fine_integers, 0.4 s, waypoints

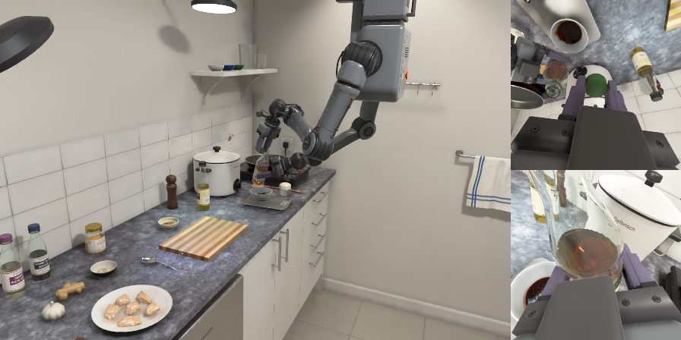R 558 -73 149, 90 35 -28, 44 -76 47, 68. L 483 63 301, 39 -8 -92, 52 84 14, 31. Base. Camera -234 1686 708, 40 -87 -28, -91 -42 1
55848,-7262,14932,22071,10475,18374,6778,48274,6257,30081,7797,26241,436,3130,0,0,0

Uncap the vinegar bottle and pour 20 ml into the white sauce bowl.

56853,-12368,11708,21312,14371,13664,5783,50973,13812,26416,8764,26752,883,0,-4,15,0
